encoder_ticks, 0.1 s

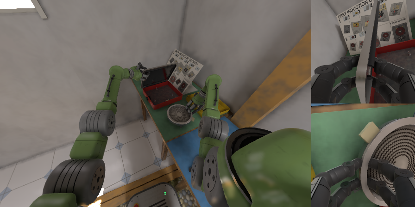R joints 39 13 77 14 83 -154 -55, 487 -433 58, 1 34 -94, 4 94 34, 4, tips 19 -8 146, 18 12 147, -18 11 146, -18 -10 146. L joints -18 61 22 18 67 -62 21, 795 -200 249, 47 -80 -38, -83 -26 -49, 1, tips 18 11 145, 18 -5 143, -18 -6 143, -18 10 144. Torso joints 599. Base. Head -20 46. Camera 112 -30 647, 65 -23 -72, -33 -94 0
2487,2200,2923,2206,2991,297,1420,4,19,-8,146,18,12,147,-18,11,146,-18,-10,146,1841,2741,2303,2258,2809,1348,2282,1,18,11,145,18,-5,143,-18,-6,143,-18,10,144,599,0,0,2048,1826,2568

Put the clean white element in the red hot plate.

2490,2224,2967,2143,3020,271,1445,0,18,15,134,18,-24,125,-18,-25,124,-18,22,126,1841,2737,2307,2260,2810,1347,2283,0,18,-3,138,18,8,136,-18,8,136,-18,-13,132,599,0,0,2048,1827,2569
